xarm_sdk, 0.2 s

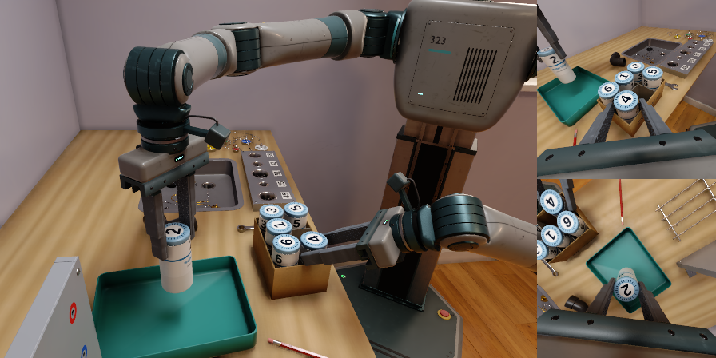R 789 -328 167, -1 1 -100, 100 -5 -1, 51. L 595 -148 95, -4 -82 -57, -100 6 -1, 60. Camera 1148 5 535, -80 -38 -46, -46 89 6
right.set_servo_cartesian([788.7, -328.0, 166.8, -179.6, -0.6, 86.9])
right.set_gripper_position(338)
left.set_servo_cartesian([595.3, -147.5, 94.5, -179.3, -55.4, -93.8])
left.set_gripper_position(397)

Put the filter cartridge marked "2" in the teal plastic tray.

right.set_servo_cartesian([791.1, -329.7, 139.2, -180.0, -0.3, 87.0])
right.set_gripper_position(285)
left.set_servo_cartesian([594.6, -146.7, 91.8, -179.9, -55.0, -93.3])
